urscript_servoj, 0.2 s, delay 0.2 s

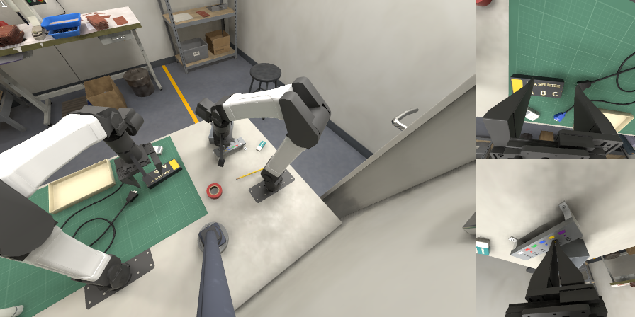R joints 25 -9 129 45 105 46, 297 -204 52, 34 -13 -93, 39 92 1, 3. L joints 38 13 93 77 90 42, 268 102 111, -5 3 -100, -7 100 3, 75. Camera -100 -36 632, 46 -28 -84, -52 -86 0
servoj([0.4396, -0.1630, 2.2468, 0.7927, 1.8392, 0.8103]) # right
rq_move(245) # right
servoj([0.6548, 0.2298, 1.6177, 1.3500, 1.5660, 0.7272]) # left
rq_move(0) # left

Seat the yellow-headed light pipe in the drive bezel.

servoj([0.4399, -0.1633, 2.2475, 0.7846, 1.8366, 0.8115]) # right
rq_move(194) # right
